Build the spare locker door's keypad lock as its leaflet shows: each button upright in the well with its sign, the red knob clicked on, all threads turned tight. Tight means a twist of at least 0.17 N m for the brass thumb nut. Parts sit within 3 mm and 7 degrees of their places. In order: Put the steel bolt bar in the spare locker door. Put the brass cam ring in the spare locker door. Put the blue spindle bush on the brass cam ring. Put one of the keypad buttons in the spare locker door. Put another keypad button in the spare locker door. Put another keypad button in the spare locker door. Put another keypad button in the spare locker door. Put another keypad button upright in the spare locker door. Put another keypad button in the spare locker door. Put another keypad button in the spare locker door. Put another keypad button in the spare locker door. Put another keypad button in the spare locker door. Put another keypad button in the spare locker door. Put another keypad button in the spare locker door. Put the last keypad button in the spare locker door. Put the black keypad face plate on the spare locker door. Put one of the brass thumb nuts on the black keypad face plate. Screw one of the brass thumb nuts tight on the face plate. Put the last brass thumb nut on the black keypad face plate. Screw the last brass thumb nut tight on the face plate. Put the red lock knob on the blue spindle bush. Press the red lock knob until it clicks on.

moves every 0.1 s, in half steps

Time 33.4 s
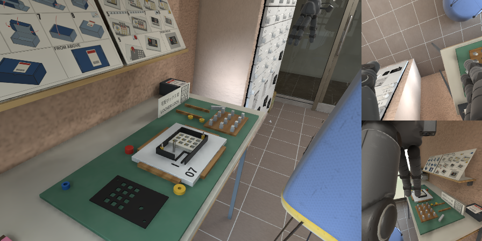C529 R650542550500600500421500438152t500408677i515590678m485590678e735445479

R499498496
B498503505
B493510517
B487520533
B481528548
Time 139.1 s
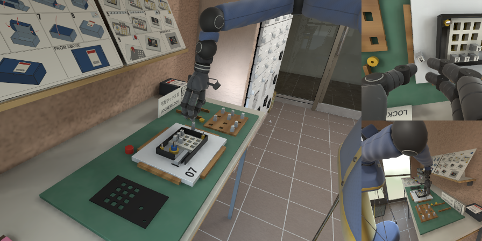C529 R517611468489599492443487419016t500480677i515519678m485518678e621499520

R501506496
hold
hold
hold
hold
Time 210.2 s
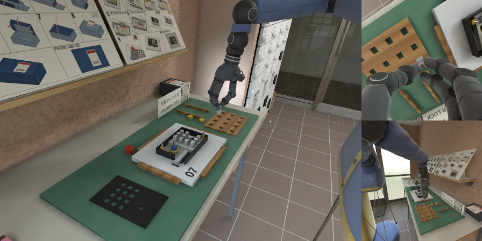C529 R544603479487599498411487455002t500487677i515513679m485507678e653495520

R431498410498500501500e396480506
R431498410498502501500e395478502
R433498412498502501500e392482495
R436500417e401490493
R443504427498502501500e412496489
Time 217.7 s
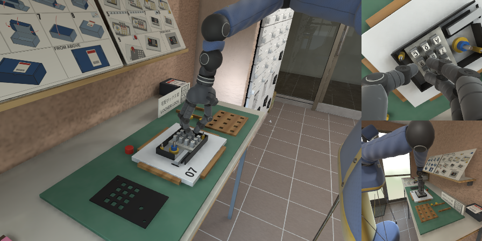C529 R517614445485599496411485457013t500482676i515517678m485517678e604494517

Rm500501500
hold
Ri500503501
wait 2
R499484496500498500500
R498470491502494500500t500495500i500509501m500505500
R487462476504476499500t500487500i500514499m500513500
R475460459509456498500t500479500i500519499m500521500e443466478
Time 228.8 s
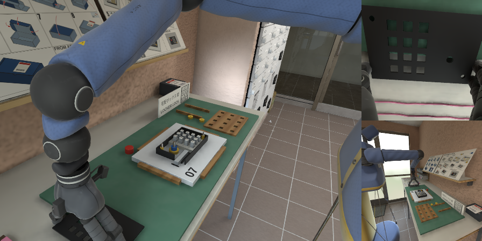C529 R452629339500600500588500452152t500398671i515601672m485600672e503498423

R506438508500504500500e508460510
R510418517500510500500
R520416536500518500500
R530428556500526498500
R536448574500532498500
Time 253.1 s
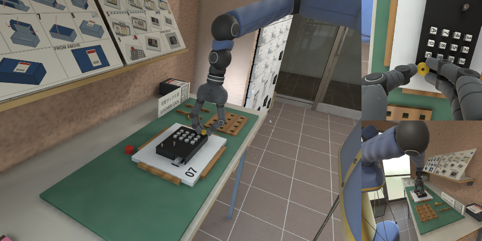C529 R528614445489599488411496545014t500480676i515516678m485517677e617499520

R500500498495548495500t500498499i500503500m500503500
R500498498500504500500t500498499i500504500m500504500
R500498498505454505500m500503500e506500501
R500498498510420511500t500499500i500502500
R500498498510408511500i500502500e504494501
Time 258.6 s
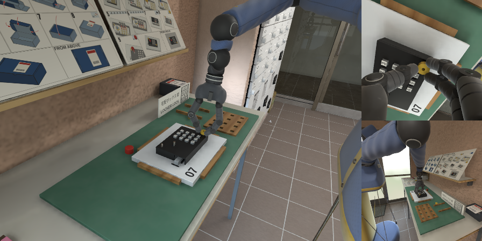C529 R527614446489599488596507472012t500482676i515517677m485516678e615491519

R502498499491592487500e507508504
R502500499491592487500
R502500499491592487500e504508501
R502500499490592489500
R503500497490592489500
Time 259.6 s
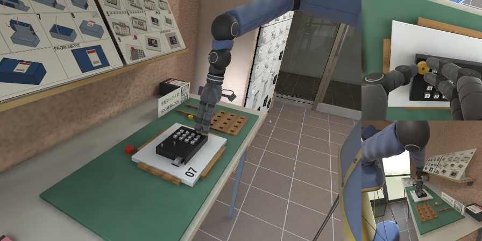C529 R528614446489599489455485412011t500482675i515517677m485515677e616495519

R501500494488592489500e510510502
R501500494490592489500
R501500494491592487500
R499500494490592489500e504510501
R499500494490592489500
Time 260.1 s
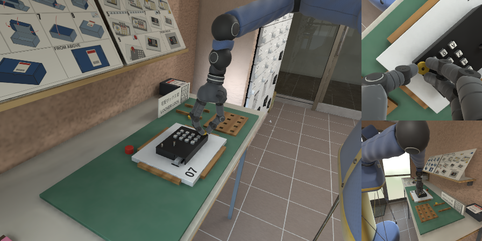C529 R528614446489599489403487481011t500482676i515516676m485515677e617497520

R499500494488592489500e508508502
R499500494488592489500t500504499i500498500m500498500
R499500494490594489500t500501500i500500501m500499500
R499500496492580490500t500499500i500502500m500501500e502508500
R499500496495542495500t500498500i500503500m500503500
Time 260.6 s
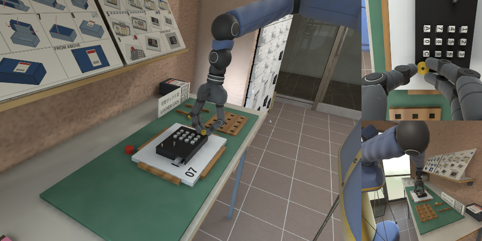C529 R528614445490599489417498556013t500480676i515516676m485516677e617499520

R499500496500496500500t500497500i500504500m500503500
R500500498504450507500
R500498498510418511500t500499499e506494501
R502496499512408511500
R500496498510406511500i500501500m500502500
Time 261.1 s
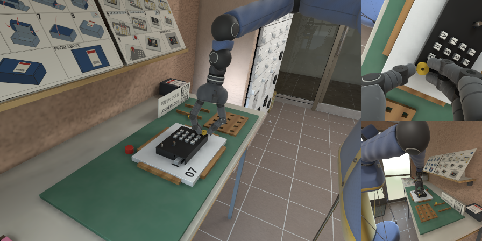C529 R528614446489599489401489500018t500478675i515519677m485519677e617498520

R500498498510406511500e508498502
R498498500509408513500t500499500m500502500
R498496500510408511500t500499501i500502501m500502501e504494501
R500498498510406511500t500499501
R499498498512406511500t500499501e500494500
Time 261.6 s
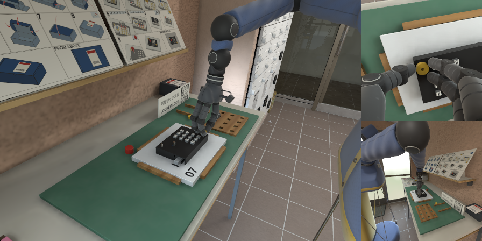C529 R528615446490599488439484422022t500477676i515521677m485521678e617497520

R499498498511408513500m500501500
R499496498509408513500i500501500e504494499
R500496498510408511500
R499496498512408511500
R499498496510408511500e502494500
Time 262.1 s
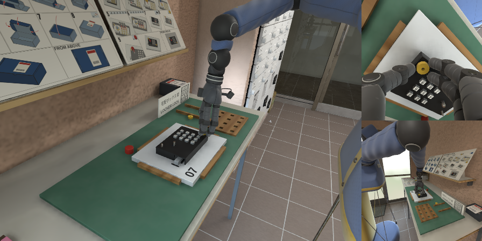C529 R527614446489599489522491403023t500476676i515522678m485522678e616495519

R499498496510408511500
R499496498512408511500
R501496496512408511500e502494500
R501496496510408511500
R501496496510406511500e504494501
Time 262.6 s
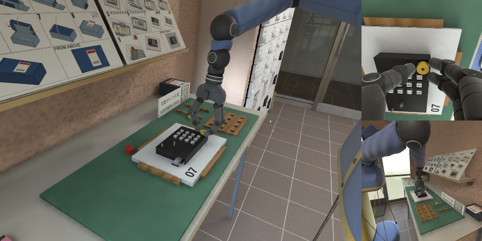C529 R527614446490599489589504455023t500476676i515522678m485522678e614492519

R499498496509406513500
R499498494509408513500e502494499
R501498494510408511500
R501496496510408511500
R501496496510408511500e504494501
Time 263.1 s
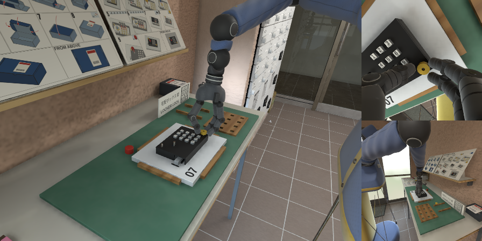C529 R527614445490599488590514541023t500476676i515522678m485522678e614491518

R503498497509408513500
R503498497509408513500e506494499
R503498497510408511500
R503496497512408511500
R503498497512408511500e504494501
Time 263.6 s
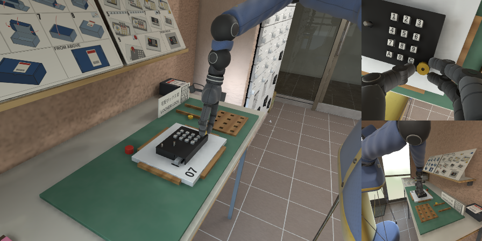C529 R528614445489599489524513596023t500476676i515522678m485522678e613488518

R502498499510408511500
R500498498510408511500e506494501
R502498499509406513500
R502496499508426510500
R502496499503466503500
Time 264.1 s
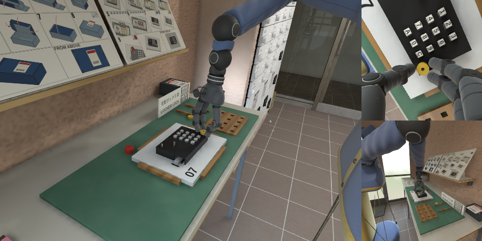C529 R528614445489599489450504586023t500476676i515522678m485522678e614487518

R500498498502492500500
hold
hold
R501496496498504500500t500504500i500496500m500496500e502498499
R499496496498508500500
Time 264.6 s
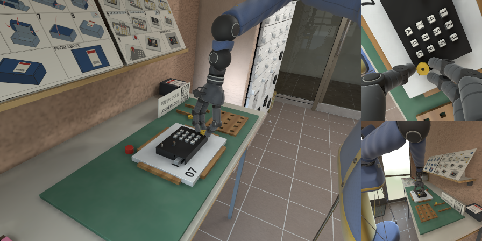C529 R528614445489599488450505587020t500478676i515520678m485520678e613486518

Rt500505500m500496500
R500498498500510498500t500499500i500496500m500496500
R500498498497540495500t500502499i500499500m500498499
R499498496492574492500t500505498i500498499m500497499
R499498496490590489500t500508497i500498498m500497498e507510504
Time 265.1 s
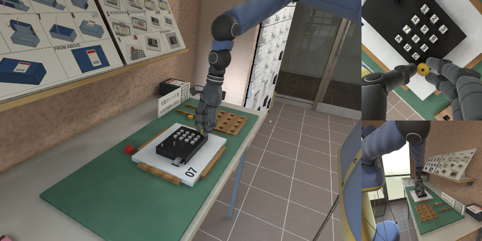C529 R528614445489599488488510599014t500481676i515517677m485518678e613487518

R499498498491592487500i500497499m500496499
R499498498491592487500i500497499m500495498e505508503
R499498498490592489500
R500496498490592489500e510510502
R500496498490594489500
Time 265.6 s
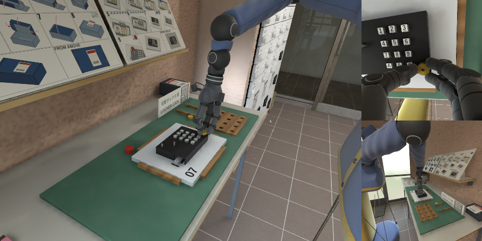C529 R527614445489599488569516571012t500482675i515516677m485517677e614489518

R499498498491596487500
R499498498491596487500e503510503
R500498498490596489500
R500498498490596489500t500505499e508508502
R500498498491596487500
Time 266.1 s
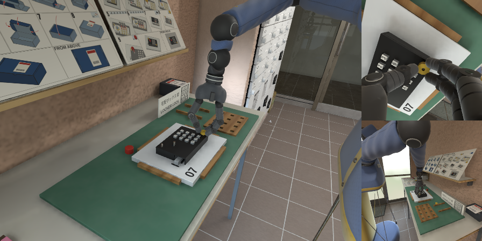C529 R527614446489599489599509487012t500483675i515516677m485517677e614491519

R500498498491596487500
R501500496490596489500e508512502
R503500497490594489500
R503498497488594489500
R501500496488592489500e508510502
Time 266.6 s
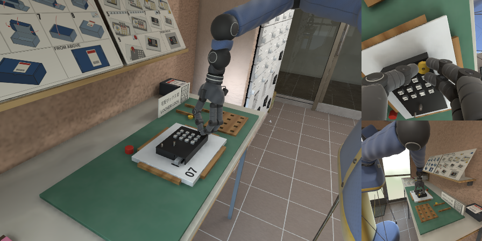C529 R527614446489599489551496414011t500483676i515517677m485515677e616494519

R501500496491592487500
R501500494491592487500
R501500494488592489500e512512503
R501500494488592489500i500495499m500499500
R501502494490592489500
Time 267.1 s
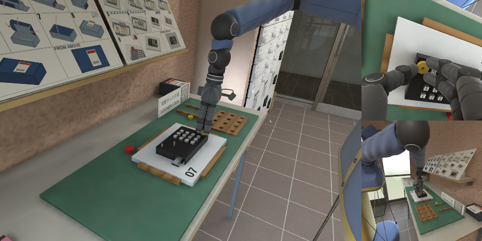C529 R528614446489599489466486407011t500482676i515516677m485514676e616495519

R501502494490592489500i500496499e506512501
R501502494490592489500
R499502494490592489500e509510504
R499502494490592489500
R499502494490592489500e504510501
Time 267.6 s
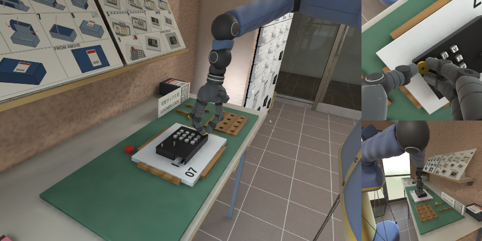C529 R528614446489599489406486468011t500482676i515515677m485515676e617497520

R499502494488592489500
R499502494488592489500i500498499
R498502493490594489500t500503499i500499499e502510500
R498502493490594489500t500500499i500501500m500501500
R498500493494568492500t500499500i500502500m500502500
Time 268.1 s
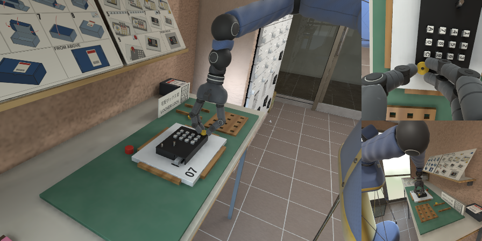C529 R528614445489599489414497551012t500480676i515515676m485515676e617499520

R499500496497530497500t500498500i500504501m500503501
R499500496501482502500t500498500i500504501m500503500e506496501
R500500498506436508500t500498500
R500498498510412511500i500502500m500502500
R500498498510408511500m500501500e506498501
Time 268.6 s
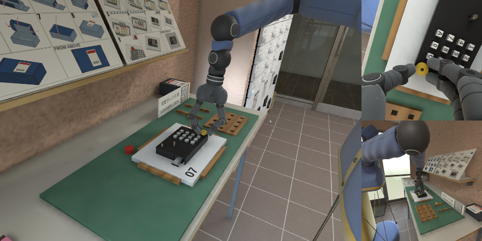C529 R528614445489599489401491512019t500477676i515519677m485519676e617499520

R500496498510408511500
R500496500509406513500e508494500
R500498500509406513500
R500498498512408511500i500501500m500501500
R500498498512408511500i500502501m500502501e499494498
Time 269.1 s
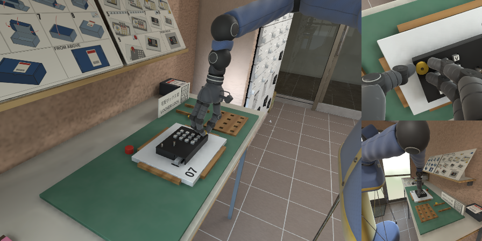C529 R528614446489599489430484431020t500477676i515520677m485519676e617497520

R499498498510408511500t500499500
R499496498510408511500m500502501
R500496498510408511500i500501500m500502501e504494501
R499498498510406511500
R499498496511406513500i500501500e499494498
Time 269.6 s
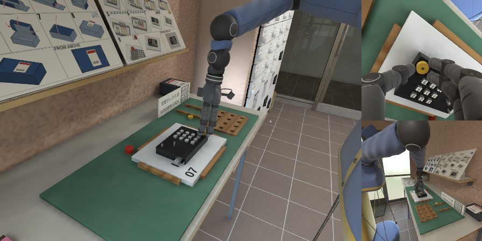C529 R527614446490599488511489401023t500476676i515522678m485522678e616495519

R499498496511408513500
R499496498510408511500
R500496498510408511500e500494498
R499496496510408511500
R499496496510408511500e502494500
